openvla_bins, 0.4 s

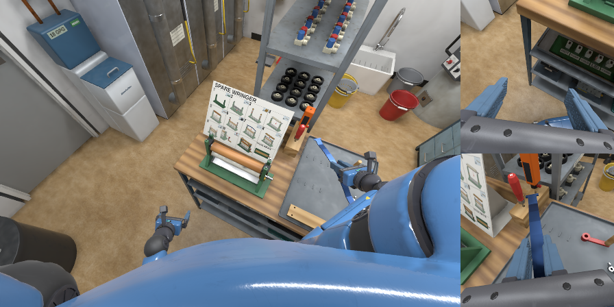R 430 45 764, -15 -33 93, 98 -18 9, 22. L -238 264 844, 2 -20 98, 99 14 1, 94. Base. Camera 1748, 0 -51 -86

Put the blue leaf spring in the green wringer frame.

64 112 120 128 100 78 0 128 128 128 128 128 128 255 128 128 128
